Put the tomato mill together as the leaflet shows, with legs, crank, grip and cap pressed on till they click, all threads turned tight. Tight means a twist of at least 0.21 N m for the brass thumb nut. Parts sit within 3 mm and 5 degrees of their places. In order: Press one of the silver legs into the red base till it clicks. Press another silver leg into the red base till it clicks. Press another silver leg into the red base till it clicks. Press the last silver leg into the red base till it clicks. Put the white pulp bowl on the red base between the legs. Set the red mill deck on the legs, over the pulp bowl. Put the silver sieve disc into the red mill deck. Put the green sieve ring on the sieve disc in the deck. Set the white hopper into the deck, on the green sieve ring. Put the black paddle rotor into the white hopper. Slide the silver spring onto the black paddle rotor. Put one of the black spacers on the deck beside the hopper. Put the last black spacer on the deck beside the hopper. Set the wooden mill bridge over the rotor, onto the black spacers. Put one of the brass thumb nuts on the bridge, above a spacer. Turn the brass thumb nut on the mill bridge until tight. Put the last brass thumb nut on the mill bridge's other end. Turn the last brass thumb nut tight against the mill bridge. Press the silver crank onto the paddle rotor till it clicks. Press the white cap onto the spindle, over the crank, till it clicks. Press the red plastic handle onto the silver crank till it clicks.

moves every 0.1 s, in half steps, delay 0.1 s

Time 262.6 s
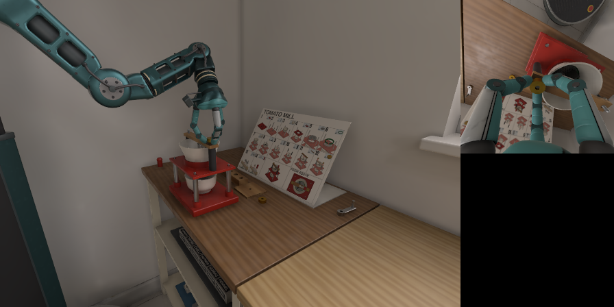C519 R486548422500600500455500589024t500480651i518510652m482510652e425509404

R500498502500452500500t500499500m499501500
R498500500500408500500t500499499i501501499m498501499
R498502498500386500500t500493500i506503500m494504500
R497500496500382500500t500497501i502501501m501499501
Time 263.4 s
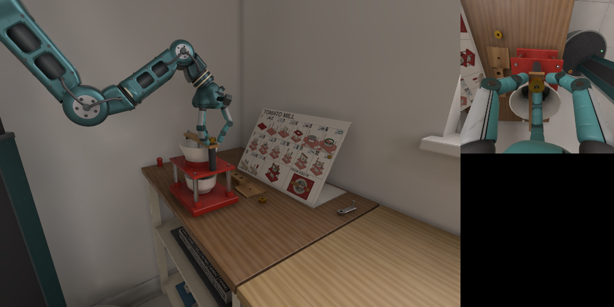C519 R486547422500600500401500484033t500474652i522513652m481511652e416518393

Rt500528486i467481478m532482477
R500500498500510500500t500534478i461478466m540477463
R500500498500550500500t500529481i464479468m538478465
R502498500500592502500i465480469m537479466
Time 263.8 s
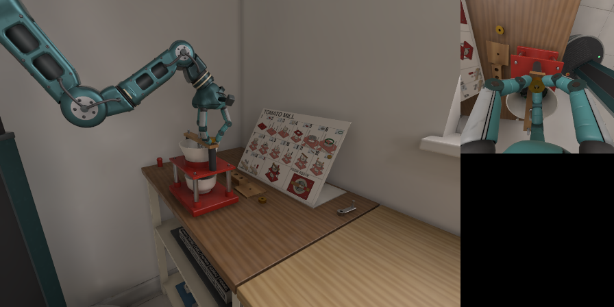C519 R486548423500600501400500493019t500481650i515509649m485509650e415518393

R502498500500614502500i465480470m537479467
R502498500498622500500
R500498502498622500500
R500498500498612500500t500522487i472484479m530483477
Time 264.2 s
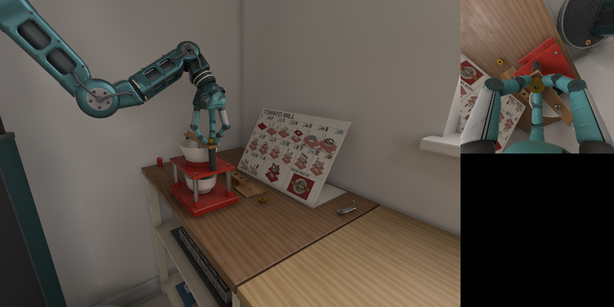C519 R486548423500600501422499563019t500481650i515509649m485509650e419514399

R500496500500570500500t500508496i489494494m511494494
R500496500500526500500t500499500i500500501m500500501
Rt500499500i501500500m499501500
R500498500500490500500t500499500i501500500m499501500
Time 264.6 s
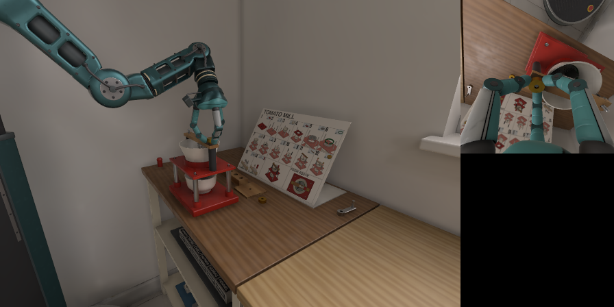C519 R486547423500600500456500590023t500479650i517510651m484510652e425509403

R500500500500450500500t500499500i501501499m499501499
R500500500500408500500t500497500i502501499m498501499
R498502498500386500500t500497500i502501499
R498500498500380500500t500495502i504502502m500500502
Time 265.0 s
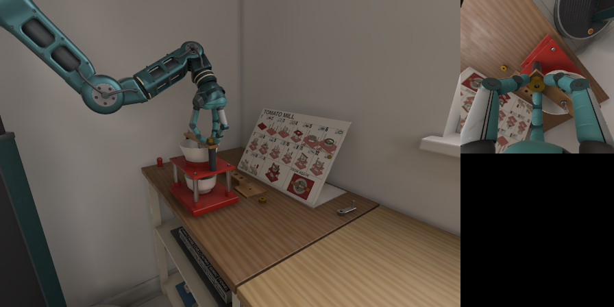C519 R486547423500600500421499561028t500476650i519511650m482511651e421512401

R499500496500378498500i505503503
R501500496502388498500t500496501m502499501
R502500498502430498500t500505499i494496498m507496497
R502500500500474500500t500521491i475485486m524486485
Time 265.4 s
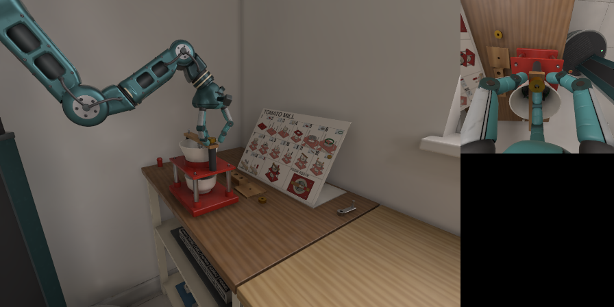C519 R486547422500600501402501481033t500472652i522513652m482510652e415518392

Rt500503500i497498500m500500501
R500500498500510500500t500496502m500500501
R500500498500550500500t500509497i484491492m518490490
R500502498500592502500t500525487i468482477m533481474
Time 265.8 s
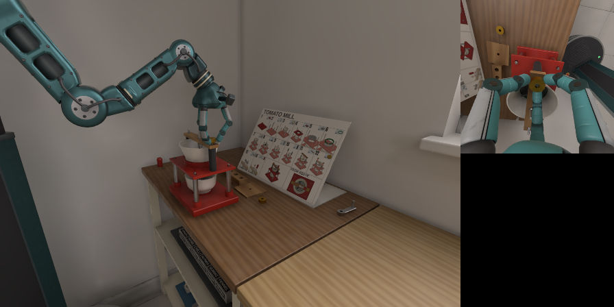C519 R486547422500600500401500485026t500477651i518511652m484509652e415518392

R502500502500616500500t500533479i462478466m540477462
R500500500498622500500t500531480i464479468m539478464
R500498500498622500500
R500498498500612500500t500523487i470483478m530482476
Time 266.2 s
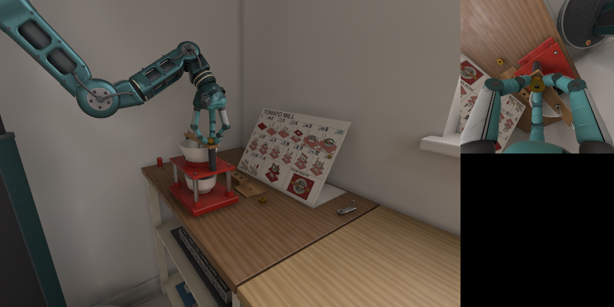C519 R486548423500600500430499572019t500481650i516509650m486508651e422512401

R500496500500570498500t500508497i488493495m512493494
Rt500499500i500500501m500500501
R500498500t500499500i501500500m499500500
R500500498500490500500t500499499i501501499m499501499
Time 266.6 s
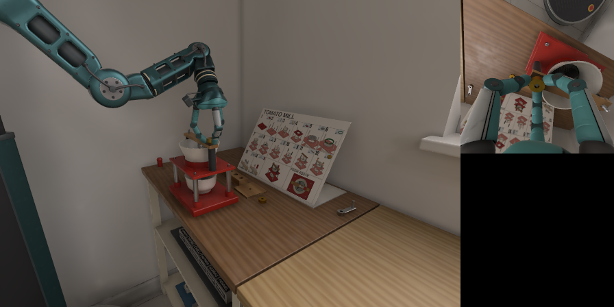C519 R486547423501600500455500590023t500478651i518510652m485509652e425509404

R500500500500450502500t500499500i501501499m499501499
R500500500500408502500t500495500i504503500m495503499
R498500498500386500500t500493501i506504501m491505500
R497500496500380498500t500499502i500500501m500500501
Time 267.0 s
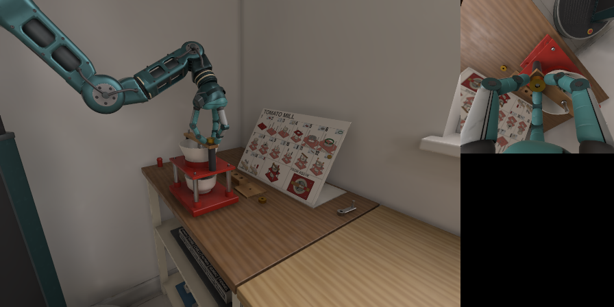C519 R486547423499600500415499552033t500473651i522513651m480512651e419514399

R499500496500378498500t500508501i498499501m502499501
R502500498502388498500t500509501m503498501
R502500500502430498500t500505500i496498500m504498500
R500500500500474500500t500500501i496498500
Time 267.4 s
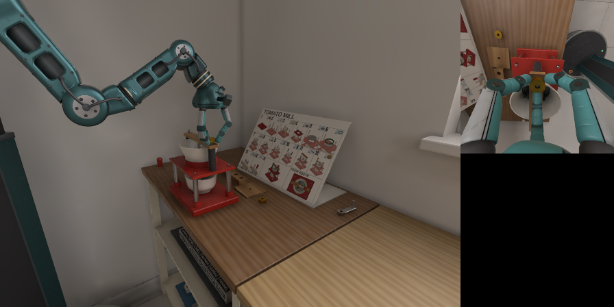C519 R486547422501600500402501481026t500480653i520511652m481511652e415518392

Rt500501500i499500500m501500500
R498500500500510500500t500510495i489494494m511494494
R498500500500550500500t500518491i480488488m520488488
R498500500500592502500t500518490i478487486m522487486
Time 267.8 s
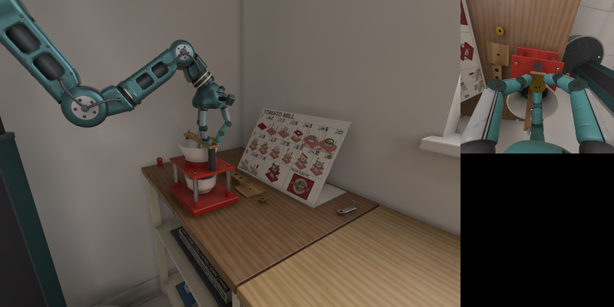C519 R486548422500600500401500485022t500482652i518510652m483510652e415518392

R500500502500614502500t500520490i476486485m524486485
R500498502500622500500t500523487i472484481m528484480
R501498504500624500500t500527484i468482476m532481475
R501498504498614500500t500522488i474485482m527485481
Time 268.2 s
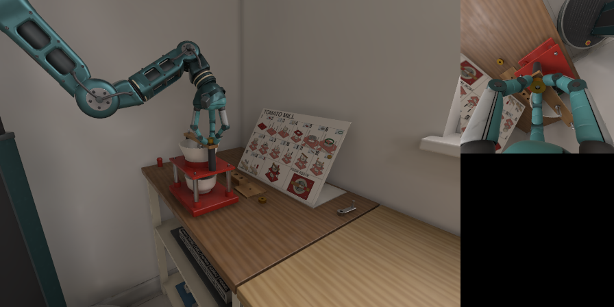C519 R486548422500600501430499571020t500483651i517510651m484509651e421512401

R500498502498572500500t500507497i491495496m510494496
Rt500499500i501500500m500500501
Rt500498500i501501500m499501500
R500498500500492500500t500498500i501501500
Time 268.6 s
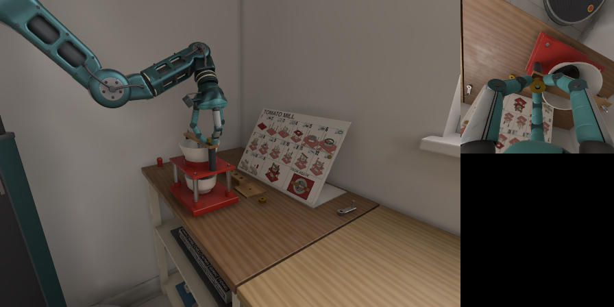C519 R486548423500600501455499589024t500481652i518511652m483510652e425509403

R500500502500452500500t500498499i502501499m498501499
R498500500500408500500t500494500i505503500m495503500
R498500498500386500500t500491500i507504500m493504500
R497500496500380498500t500497501i500500501m501499501
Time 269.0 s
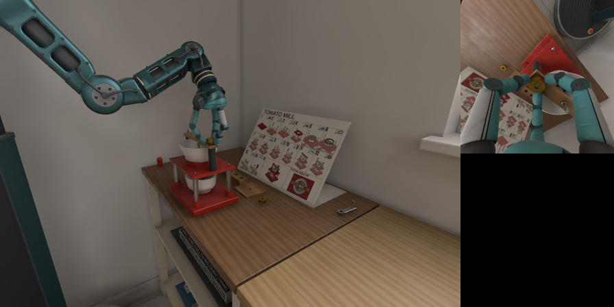C519 R486548423499600501415499552035t500474652i523513651m478513652e419514399

R499500496500380498500t500498501i496498501m503498501
R502500498500388498500t500499501i492495501
R502500498500430498500t500498500i496498500m505497500
Ri496498500
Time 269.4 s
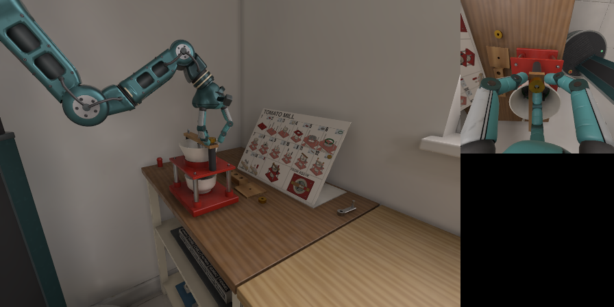C519 R486547422500600500402500481031t500472653i518510653m481511653e415518392

R500500500t500511496i490494494m512493494
R500500500500510502500t500524490i475486484m526485483
R500500498500548502500t500533482i464479469m538478467
R502498500500592500500t500530481i462478465m540477463
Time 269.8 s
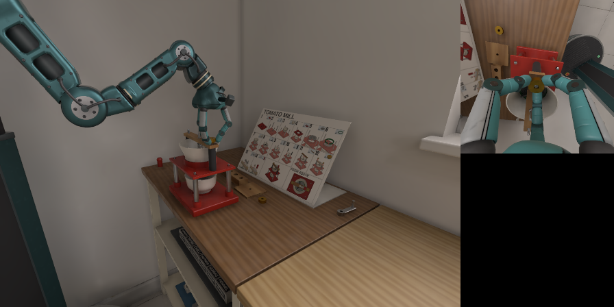C519 R485548422499600500400499493020t500480650i515508651m485509651e416518393

R502498502500616500500i463479466m539478464
R502496502500620500500i464479467m538478465
R502496502500620500500
R502496500498614500500
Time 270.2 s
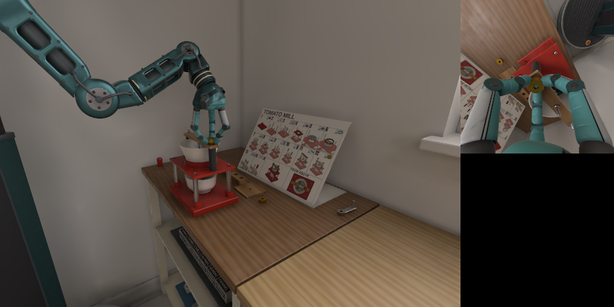C519 R486548423500600501429499571019t500480650i514508650m485509651e421513401

R502496500498572500500
R502496500498528500500
hold
hold
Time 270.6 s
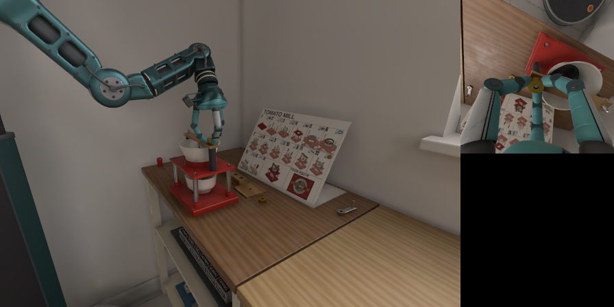C519 R486548423500600500456500590019t500480650i514508650m485509651e425509404

Rt500523487i471483477m531482476
R500496498500498500500t500508496i489493494m512493494
Rt500499500i500500501m500500501
R500496498502490500500t500499500i501500500m499500500
R500498498502450500500t500499500i501501499m499500499
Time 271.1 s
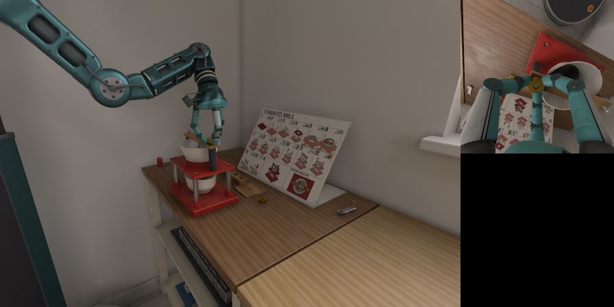C519 R486548423500600500455500589023t500478650i516509652m483510652e425509403

R500500498500406500500t500498500i501500499m499501499
R498500498500386500500t500495500i504502499m495503499
R498500498500380500500t500495502i502501501m500500501
R500502498500378498500t500503500i493496498m508495497
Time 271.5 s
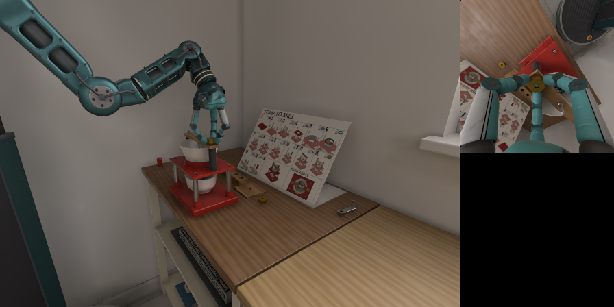C519 R486547423499600501409499543030t500475650i519511651m481511651e418516397

R502502498500388498500t500519493i475486486m526485485
R502500498500430498500t500499501i501500501m500500501
Rt500500501i495497498m504498498
Rt500514494i479488487m521488487
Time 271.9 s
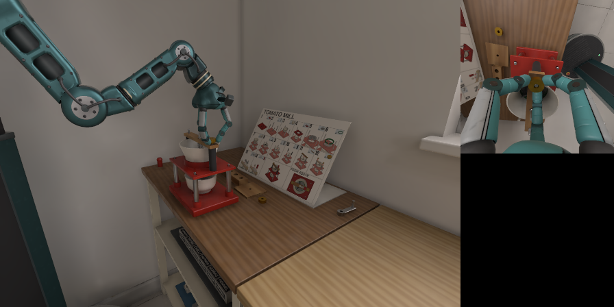C519 R486548422500600500402500481022t500478650i517510651m485508651e415518392

R502500500500510502500t500529483i464479471m535480470
R502500500500550502500t500531480i461477465m538478465
R502500500500594502500i462478466
R502498500500616500500i463479467m537479466
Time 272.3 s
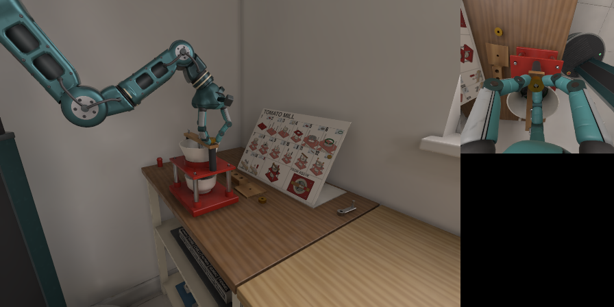C519 R485548423500600500400500493019t500479650i515509650m486508650e415518393

R504498499498622500500
R504498499498622500500
R502498498498614500500t500523487i470483478m530483477
R502498498498572500500t500508496i489493494m511493494
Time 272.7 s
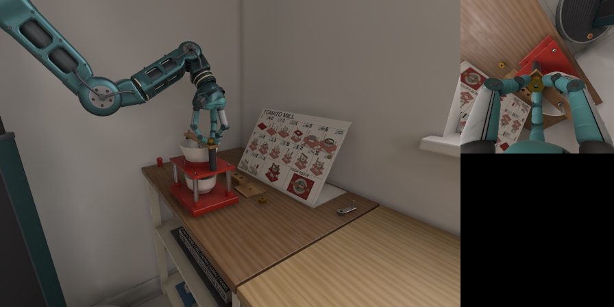C519 R486548423500600501437500578019t500479650i515509650m487508650e424510403

Rt500499500i500500501m500500501
Rt500499500i501500500m499500500
R499498496500492500500t500499500i501500499m499501499
R500500498500450500500t500498500i501500499m499501499
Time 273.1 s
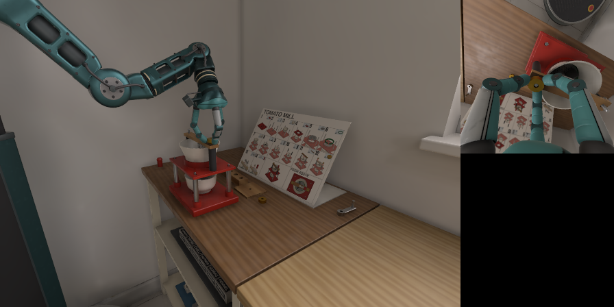C519 R486547423500600500455500589024t500477651i517510652m485509652e425509404

R500502498500408502500t500495500i505503499m495503499
R498502498500386500500t500494501i507504500m492505501
R498500498500380500500t500499502i501500502m499500502
R497498496500380500500t500507502m501499502
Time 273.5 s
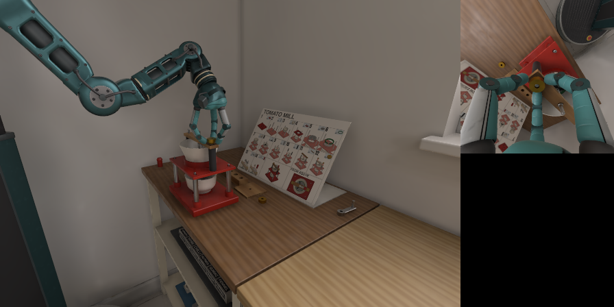C519 R486548423500600500409500542036t500472651i523513651m479512651e418516397

R500498498500388498500t500510501i493496501
R502500498502430498500t500505500i495497500m504498500
Rt500503498i496497498m505497498
Rt500511494i487492492m515491492
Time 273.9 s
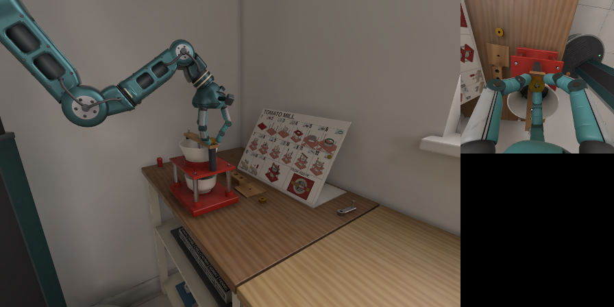C519 R486547422500600500402500479025t500479653i518510653m482511653e415518392

R498500500500510500500t500518491i479488486m522487486
R500500500500548500500t500524487i472484480m529483479
R500498500500592502500t500524487i472483480m529483479
R498498500500614500500
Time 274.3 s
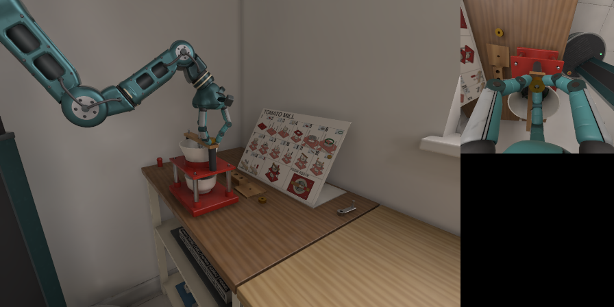C519 R486548422500600501400500502020t500481651i516509651m484509651e416517395

R500498502498620500500t500526484i469482476m532482475
R500498502498620500500t500529482i466480472m535480472
R500498502500614500500t500523486i472483479m529483479
R500498500500572500500t500508497i489494495m511494495
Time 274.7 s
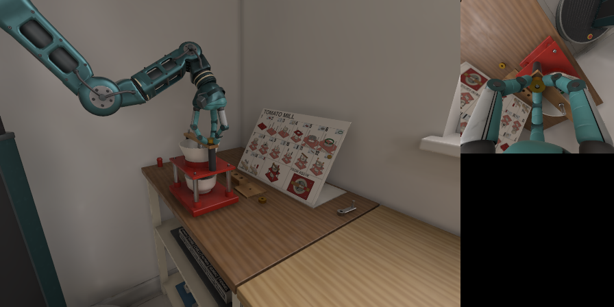C519 R486548423500600500430500571020t500482651i516509651m485509651e421512401

Rt500499500i500500501m499500500
Rt500498500i501500500m499501500
R500498500500490500500t500498500i501501500m499501500
R500500502500450500500t500498500i501501499m499501499
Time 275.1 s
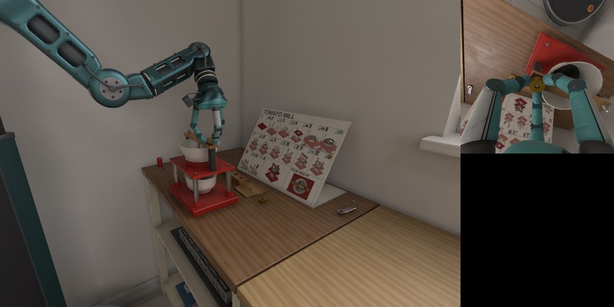C519 R486547422500600500455500589025t500479652i518510652m482510652e425509403

R500500502500408500500t500495500i505503499m495503499
R498500498500386500500t500493500i507504500m493504500
R497500496500380500500t500502501i503502501m501500501
R499500496500380500500t500503501i503501501m501499501
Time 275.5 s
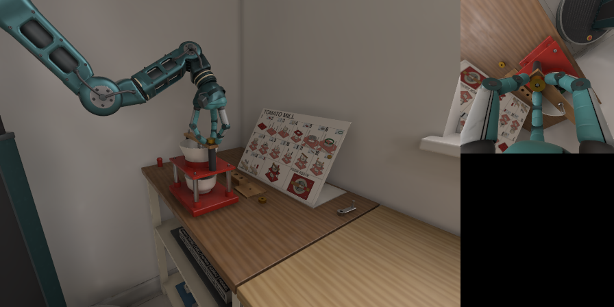C519 R486547423499600500409499542036t500473652i523513651m478513651e418516397

R502500498502388498500
R502500498502430498500t500505500m503498500
Rm503498500
Rm503498500
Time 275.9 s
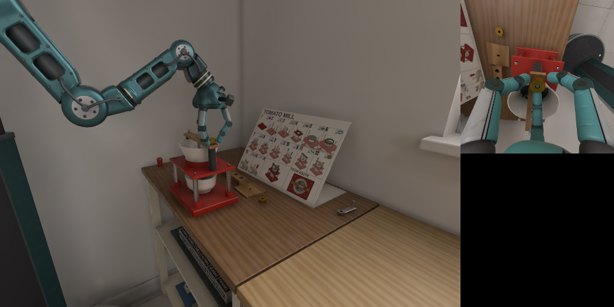C519 R486547422500600500402500481032t500478653i524514652m480512652e415518392

R498500500500508500500t500506497i492495497m507496497
R498500498500548502500t500519490i475486487m522487486
R498500498500592502500t500526484i468482480m530483478
R500500500500616500500t500527484m530483477
